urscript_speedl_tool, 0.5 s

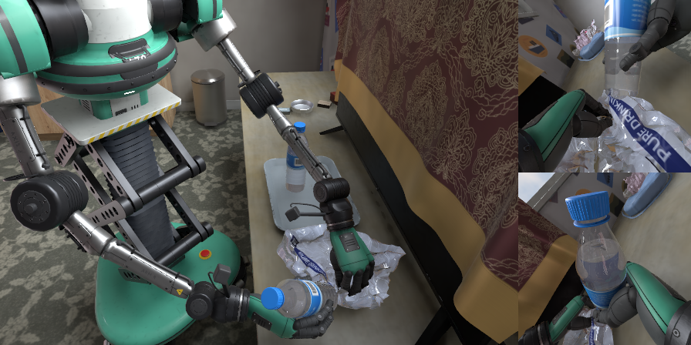R 111 585 390, 84 5 55, 53 17 -83, 49, tips 12 13 124, 21 73 125, 3 80 126, -14 80 122, -28 73 109. L 186 660 454, 5 99 -15, -29 16 94, 0, tips 19 -46 124, 22 -58 128, 5 -49 126, -12 -47 122, -28 -49 109. Camera 695, 0 60 80, 100 0 0

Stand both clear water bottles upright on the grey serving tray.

speedl(in_tool([0.015, 0.000, -0.008, 0.00, 0.00, 0.00]), a=5) # right
rq_move(165) # right
set_thumb([0.002, -0.001, 0.000]) # right
set_index([-0.002, 0.002, 0.002]) # right
set_middle([0.000, 0.000, 0.000]) # right
set_ring([0.001, -0.002, -0.001]) # right
set_little([0.000, 0.000, 0.000]) # right
speedl(in_tool([0.000, 0.000, 0.000, 0.00, 0.00, 0.00]), a=5) # left
rq_move(255) # left
set_thumb([0.000, 0.000, 0.000]) # left
set_index([0.000, 0.000, 0.000]) # left
set_middle([0.000, 0.000, 0.000]) # left
set_ring([0.000, 0.000, 0.000]) # left
set_little([0.000, 0.000, 0.000]) # left
